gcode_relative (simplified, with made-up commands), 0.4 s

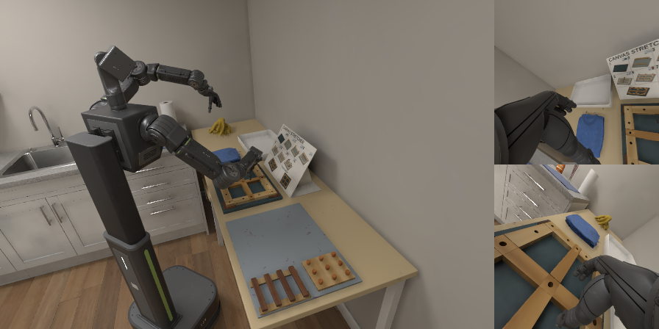R 527 -281 902, -2 3 -100, 67 75 1, 64, tips 13 1 105, 20 76 106, 5 77 105, -8 34 56, -18 33 51. L 551 -90 1277, 0 0 -100, -100 0 0, 81, tips 13 10 103, 18 -89 104, 3 -90 105, -11 -90 102, -24 -88 86. Base. Camera -558 -986 1682, 74 48 -48, 50 -86 -8

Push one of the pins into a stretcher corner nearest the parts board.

T1 G91 G1 X-39.5 Y-42.9 Z1.0 A-0.3 B0.3 C-14.0 S40.0
T1 M100 (thumb) 0.3 7.8 0.4
T1 M100 (index) 0.0 -7.5 0.2
T1 M100 (middle) 0.0 -8.9 0.1
